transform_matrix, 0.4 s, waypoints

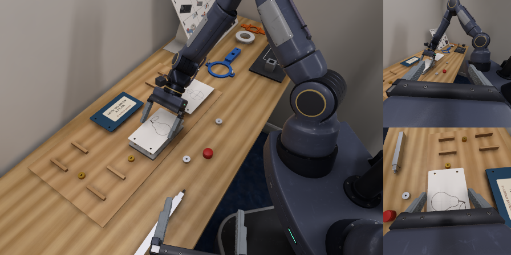R 461 -353 53, 50 51 -70, 71 -71 -1, 104. L 415 47 299, -35 -93 -15, -94 35 -1, 110. Base. Camera 487 206 731, -16 -61 -77, -98 20 4
right matrix: 0.500 0.706 0.502 0.461 0.493 -0.708 0.505 -0.353 0.712 -0.005 -0.702 0.053; gripper: 0.104
left matrix: -0.060 -0.935 -0.348 0.415 -0.135 0.353 -0.926 0.047 0.989 -0.008 -0.148 0.299; gripper: 0.110
base: 0.000 0.000 0.000

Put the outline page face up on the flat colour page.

right matrix: 0.498 0.705 0.504 0.463 0.494 -0.709 0.503 -0.352 0.712 -0.002 -0.702 0.043; gripper: 0.094
left matrix: -0.061 -0.935 -0.348 0.415 -0.135 0.354 -0.926 0.047 0.989 -0.010 -0.148 0.299
